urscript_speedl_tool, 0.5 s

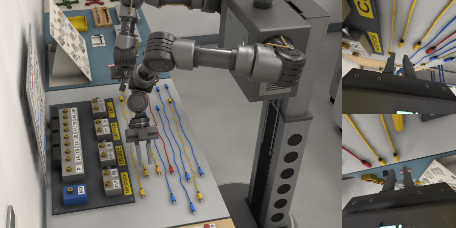R -201 1078 1730, -14 75 64, -98 0 -22, 21. L -76 1077 1185, 15 78 -61, 97 -1 22, 21. Base. Camera 1135, 1 59 81, 100 -1 0

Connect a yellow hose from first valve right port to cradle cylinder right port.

speedl(in_tool([0.034, -0.002, 0.038, 0.00, 0.00, 0.00]), a=5) # right
rq_move(206) # right
speedl(in_tool([0.033, 0.000, 0.042, 0.00, 0.00, 0.00]), a=5) # left
rq_move(206) # left
set_base([0.000, 0.000, 0.000])
